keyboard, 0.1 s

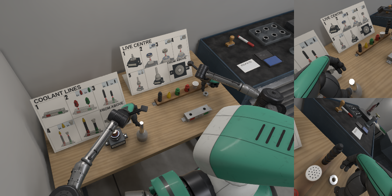R 342 1005 887, 0 100 -1, 82 0 57, 49, tips 15 15 125, 24 78 125, 6 79 125, -10 41 66, -21 39 60. L -55 895 597, 35 94 6, 19 0 -98, 47, tips 15 -16 124, 24 -78 125, 6 -78 125, -10 -40 65, -22 -39 60. Base. Camera 1932, -1 78 63, 100 1 0

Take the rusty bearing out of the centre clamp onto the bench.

R> x1 L> a17 f1 s2 k1 q2 j3
